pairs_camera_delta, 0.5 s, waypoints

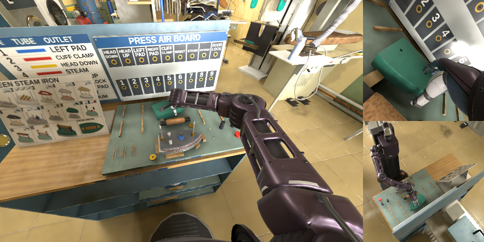R -47 -71 700, 9 55 83, -35 -77 54, 81, tips 12 0 104, 18 74 105, 3 127 88, -11 92 101, -31 101 74. Base. Head -6 47. Camera 522, 0 -68 -73

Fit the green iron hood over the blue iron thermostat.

position x=+0 y=+0 z=+0 rotation rx=+0.0 ry=+0.0 rz=+0.0 grip=-23 thumb thumb_x=+0 thumb_y=+29 thumb_z=+2 index index_x=+0 index_y=-9 index_z=-1 middle middle_x=+0 middle_y=+0 middle_z=+1 ring ring_x=+0 ring_y=+1 ring_z=+0 | base forward=+0 left=+0 turn_left=+0.0
